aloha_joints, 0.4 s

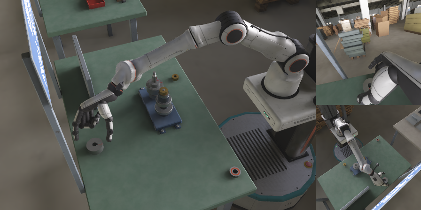R joints 8 51 64 54 30 -26, 941 24 81, 27 64 -72, 92 -39 0, 72, tips 21 3 176, 22 130 178, 9 62 106, -14 57 94, -31 56 85. Torso joints 437. Base. Camera 934 808 1111, -21 -62 -76, -94 34 -2
[0.148, 0.897, 1.120, 0.950, 0.522, -0.456, 0.53, 0.021, 0.003, 0.176, 0.022, 0.130, 0.178, 0.009, 0.062, 0.106, -0.014, 0.057, 0.094, -0.031, 0.056, 0.085, 0.437, 0.000, 0.000, 0.000]

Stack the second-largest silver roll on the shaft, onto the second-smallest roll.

[0.152, 0.905, 1.125, 0.977, 0.518, -0.487, 0.49, 0.021, 0.010, 0.176, 0.022, 0.125, 0.178, 0.009, 0.062, 0.106, -0.014, 0.057, 0.093, -0.030, 0.056, 0.084, 0.437, 0.000, 0.000, 0.000]
